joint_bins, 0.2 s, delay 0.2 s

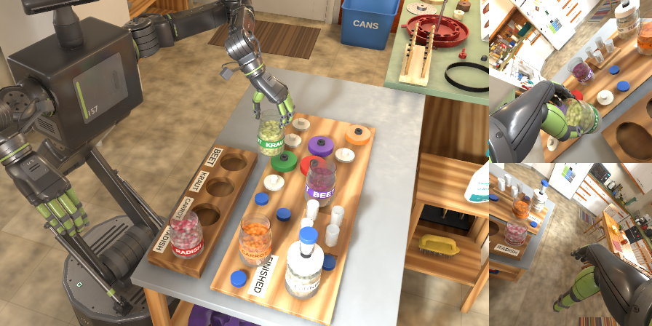R joints 53 83 -12 128 87 -97 39, 359 -351 281, 0 0 -100, 100 0 0, 96, tips 15 -12 123, 21 106 124, 4 106 125, -13 107 122, -28 104 102. L joints 101 63 -90 121 65 -78 64, 478 250 180, 1 0 -100, -100 -7 -1, 62, tips 16 -9 125, 22 -85 126, 4 -88 125, -13 -83 122, -28 -82 110. Torso joints 377. Base. Camera 1018 -668 991, -42 61 -68, 83 56 0

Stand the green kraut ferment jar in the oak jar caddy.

125 127 131 128 128 127 128 255 128 128 128 128 128 128 128 128 128 128 128 128 128 128 128 127 101 131 134 126 117 149 126 128 128 128 128 128 128 128 128 128 128 128 128 128 128 128 128 128 128 128
